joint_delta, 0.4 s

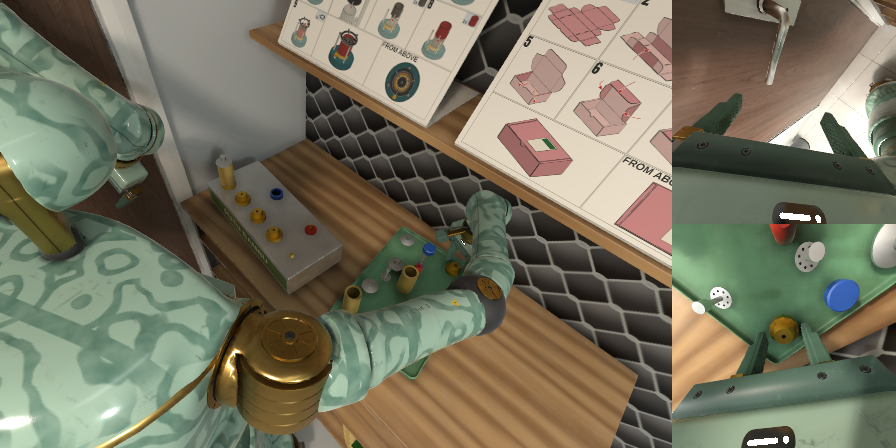R joints 79 51 -76 51 110 -97 -103, 565 -501 33, -1 -1 -100, 75 66 -2, 47. L joints 159 21 -131 138 156 -108 103, 310 251 283, 2 67 -74, -25 -72 -65, 110. Torso joints 289. Base. Camera -32 -308 772, 63 15 -76, 32 -94 8

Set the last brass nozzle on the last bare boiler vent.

R501498500497501498499453 B500500500
